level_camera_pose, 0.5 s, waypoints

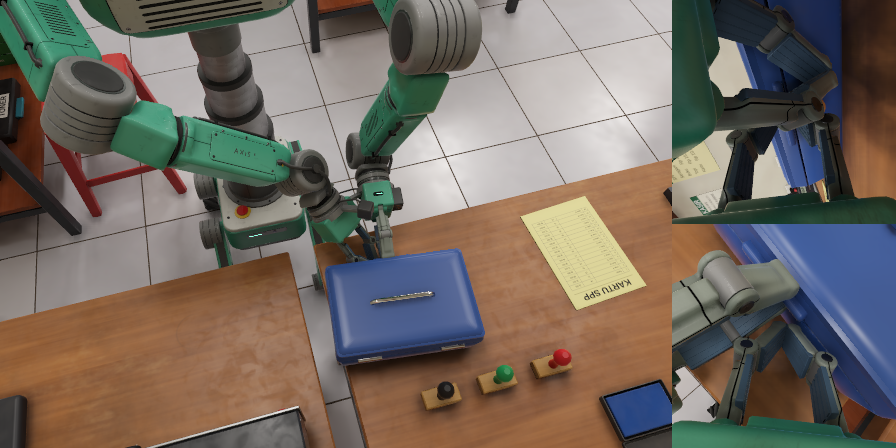R 44 864 405, 56 70 -45, -62 0 -79, 0. L 73 835 403, 14 17 -98, -2 99 17, 9. Base. Camera 897, -2 87 49, 100 2 0
R511716351556570455438500421000 L518709351514517402498599517009 B500500500

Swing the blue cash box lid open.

R511717349556570455438500422000 L518709352514519403498598519000
